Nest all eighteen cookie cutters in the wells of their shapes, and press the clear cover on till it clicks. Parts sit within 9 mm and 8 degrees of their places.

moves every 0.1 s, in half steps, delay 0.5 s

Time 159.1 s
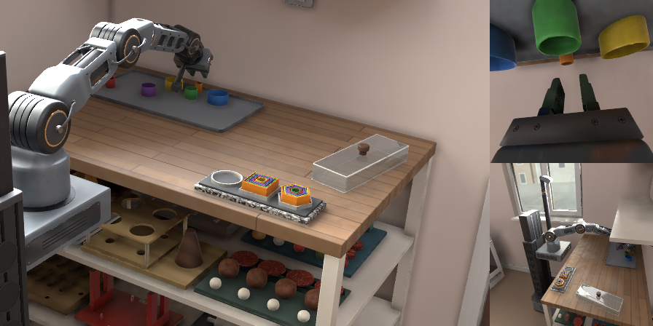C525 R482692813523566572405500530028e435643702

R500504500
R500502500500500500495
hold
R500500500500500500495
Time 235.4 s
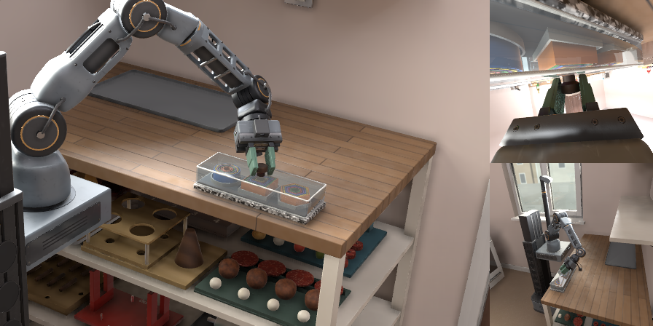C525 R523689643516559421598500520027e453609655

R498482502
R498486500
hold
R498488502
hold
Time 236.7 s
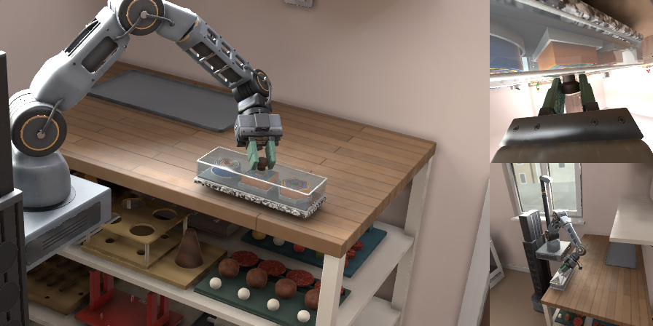C525 R523686643516559421598500520027e452608655

R498496502
hold
hold
R498502500
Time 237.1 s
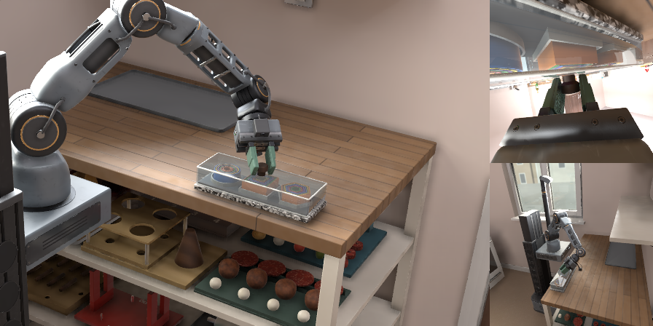C525 R524689643517558421598500521027e453609656

R498508498
R499514496
R499520496
R499526494
R501530494
R501532494
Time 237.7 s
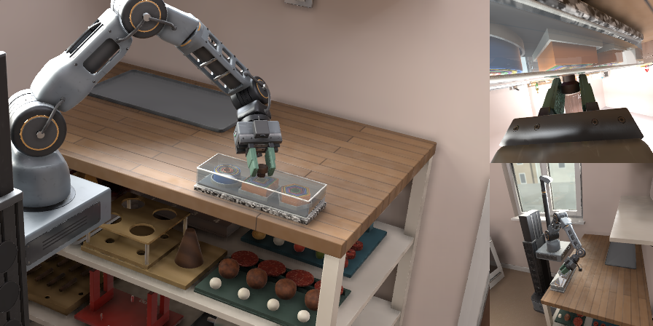C525 R524690642517558421598500521027e453609656

hold
hold
R499520496
R500510498
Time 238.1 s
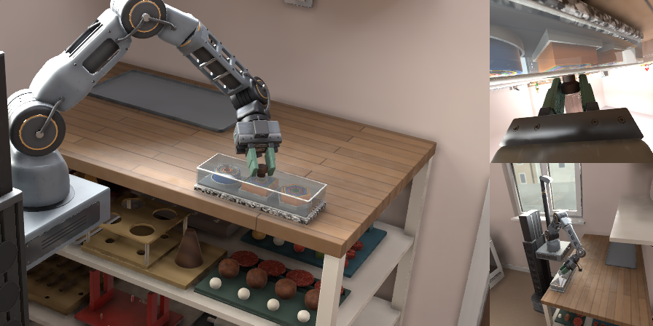C525 R524690642518558420598499521027e454609656

R498502500
R498496502
R498492502
R498490502
hold
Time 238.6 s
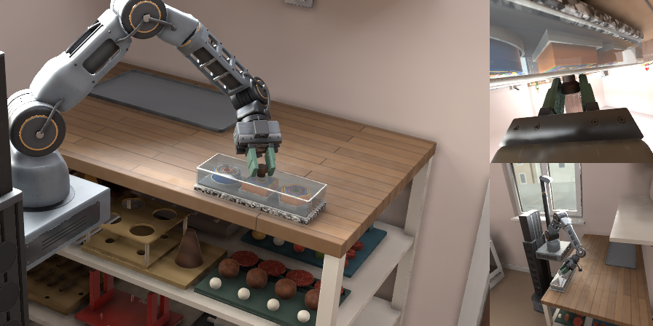C525 R524690642517558420598499521027e454610656

R498490502
hold
hold
hold
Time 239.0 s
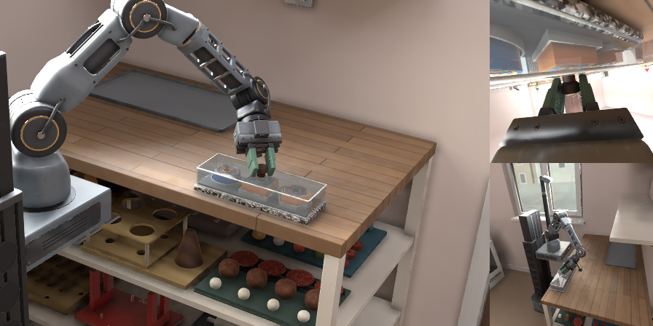C525 R524690643517558421598500521027e453609656

R498490502
R498486502
R498482500
R498482500
R498484500
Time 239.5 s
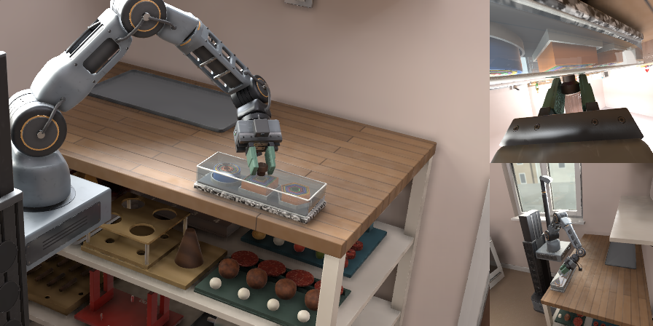C525 R524689643517559421598500521027e453609656

R498486502500500498500
hold
R498492502
hold
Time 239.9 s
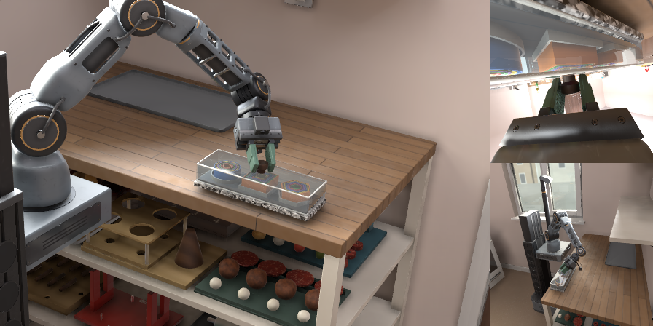C525 R524687643517559421598500521027e452608655

hold
R500500500
R500506500
R498510500498500500500
R498508500
R498504500
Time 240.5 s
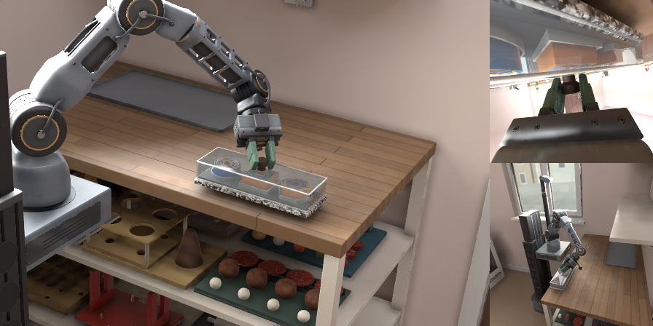C525 R523686643517558421598500521027e452608655

R498500500
hold
hold
R498494502
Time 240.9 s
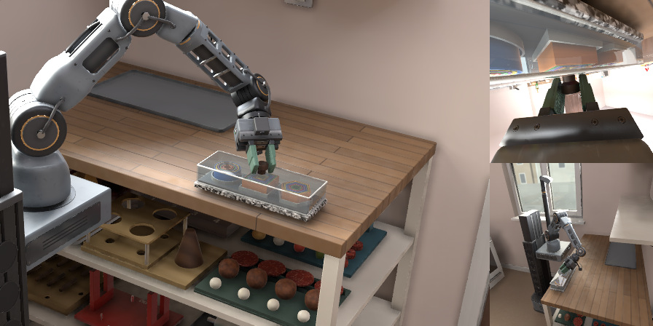C525 R524688643517558420598500521027e453608656

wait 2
R500500500
R500506498
R499514496
R501520496
R501526494
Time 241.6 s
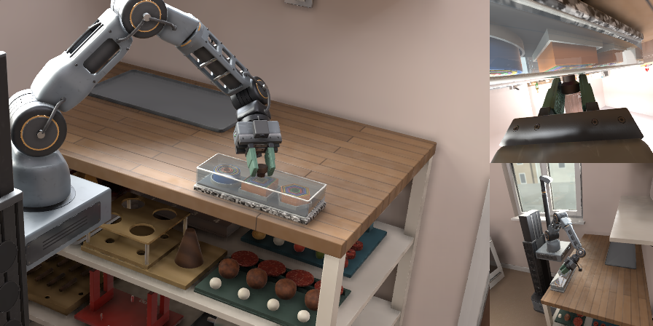C525 R524690642517558420598500521027e453609656

R500532492
hold
hold
hold
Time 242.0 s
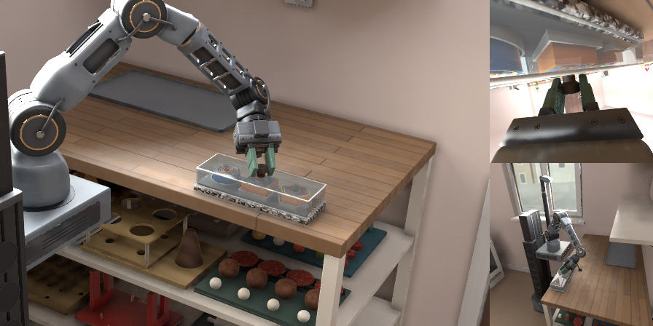C525 R524690642517558420598500521027e454609656

R501522496
R500510498
R500502500
R498496502
R498492502
R498490502
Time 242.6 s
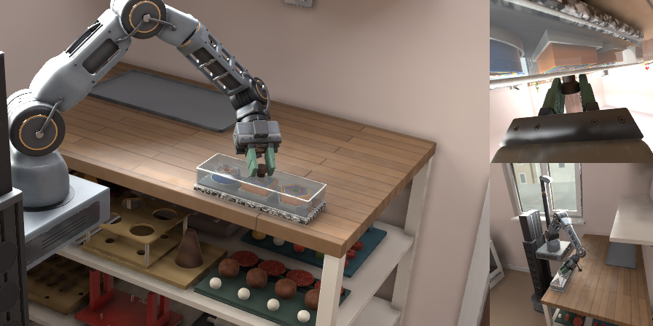C525 R523690642517557420598499521027e454610656

hold
R498490502
hold
hold
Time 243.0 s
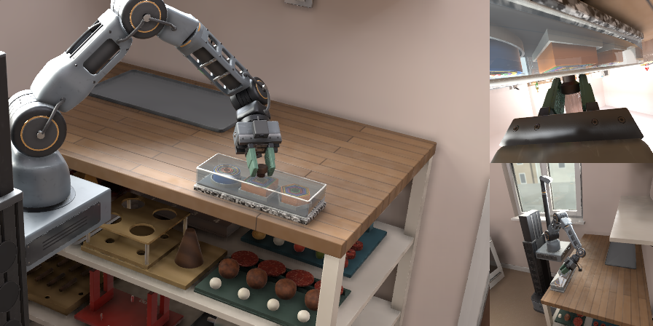C525 R524690642517557420598499521027e453609656

hold
R500490502
R498486502
R498482502
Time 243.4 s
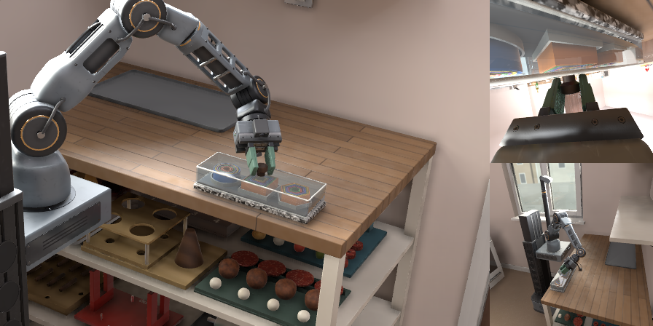C525 R523689643517558420598500521027e453609656

R498480500
R498482500
R498486500
hold
hold
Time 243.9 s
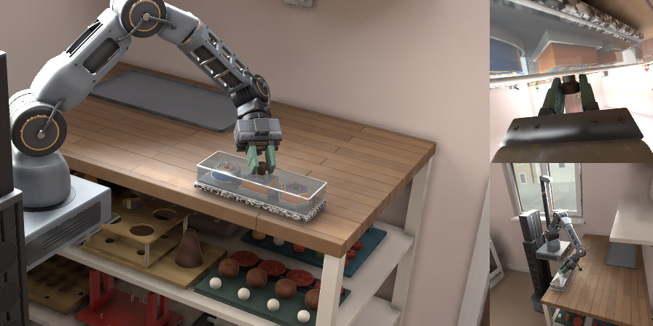C525 R524688643517558420598500521027e453609656

hold
R498500502
R500508500
R500510500
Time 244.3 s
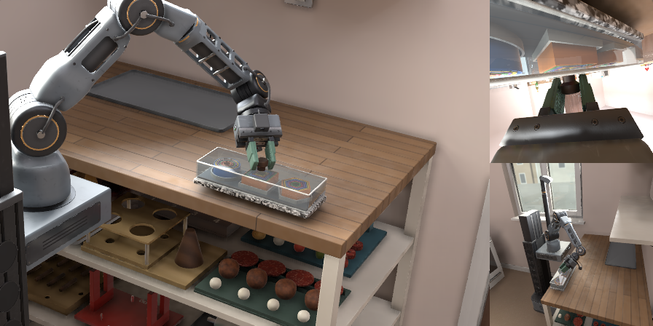C525 R523686643517558420598500521027e452608655

R498508500
R497504503
R498502502
hold
hold
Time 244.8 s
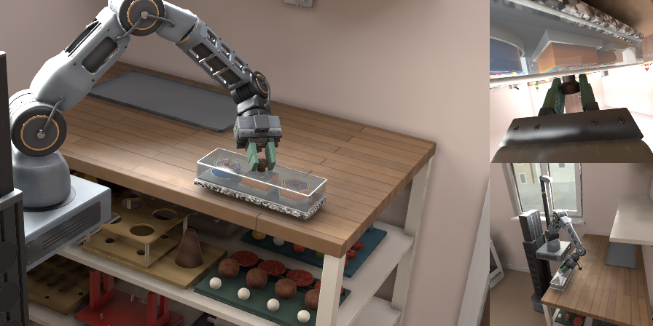C525 R524687643517558420598500521027e452608655

hold
hold
hold
R498494500
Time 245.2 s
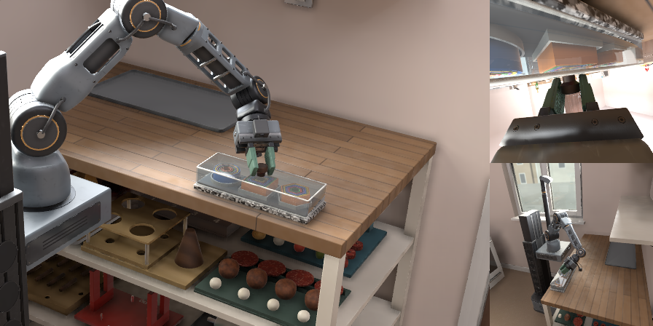C525 R524690643517558420598500521027e453609656

hold
hold
hold
R498498500500500500517
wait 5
R500498498
R500478498
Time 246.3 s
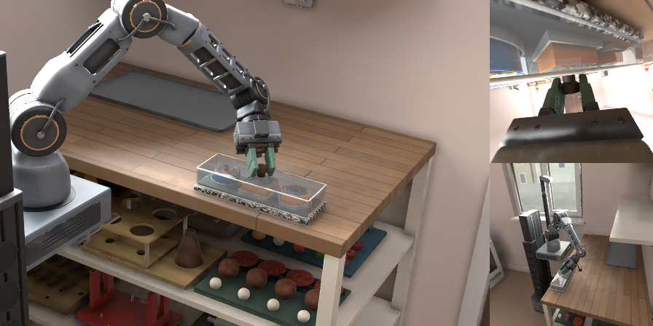C525 R524690643517558420598500521028e453609656

R498456500500500500540
R490448500500500500540
R481450498500500500540
R464456496500500500540
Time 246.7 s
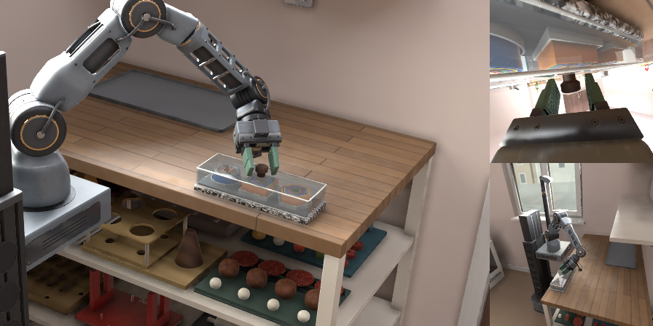C525 R523689643517558420598500521044e453609656

R447460493500500500539
R443462494
R447460493
R460466494
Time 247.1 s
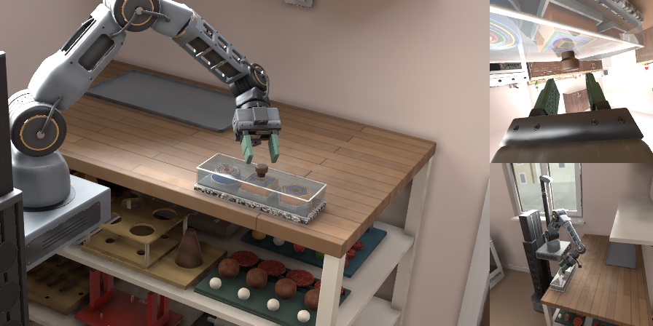C525 R522681642517558420598500521051e450606654

R471474496
R483484498
R494492499
hold
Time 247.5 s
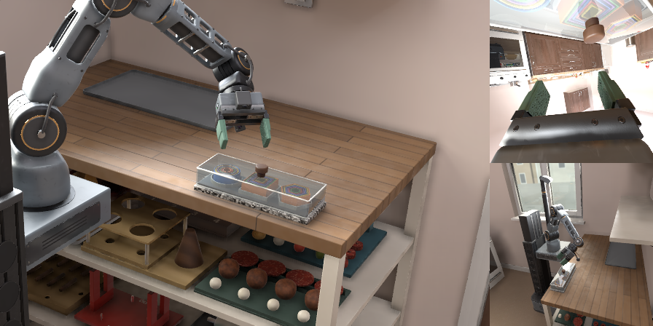C525 R512672641518558420598499521087e440598651

R500500500
hold
hold
hold
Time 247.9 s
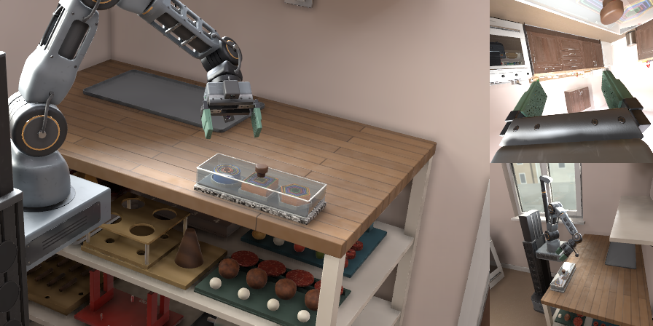C525 R506667640518558420598499521094e433594648

hold
hold
R502500502
hold
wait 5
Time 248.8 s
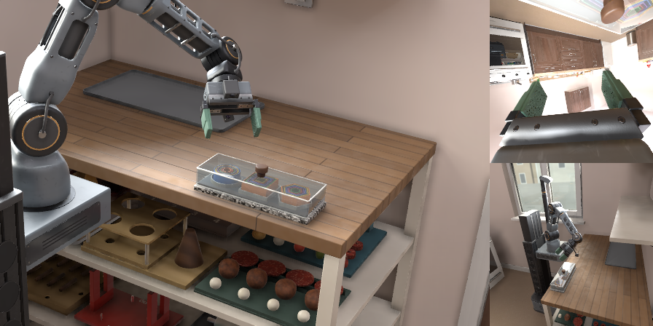C525 R506667641517558420598500521094e433594648

hold
hold
hold
hold
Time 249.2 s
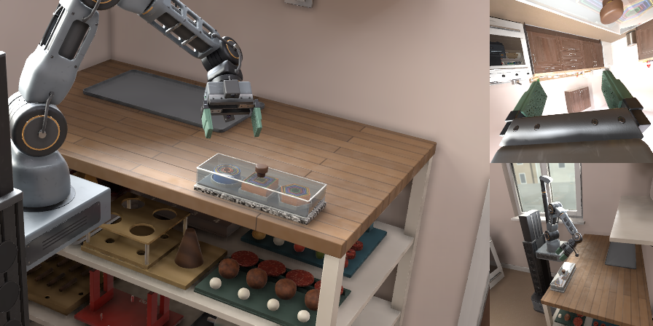C525 R506667641517558420598500521094e433594648

hold
hold
hold
hold
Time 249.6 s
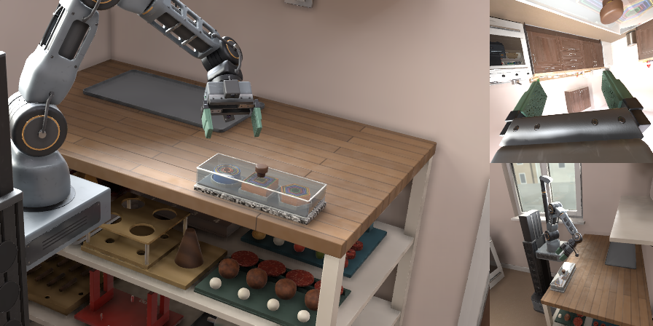C525 R506667641517558420598500521094e433594648

done
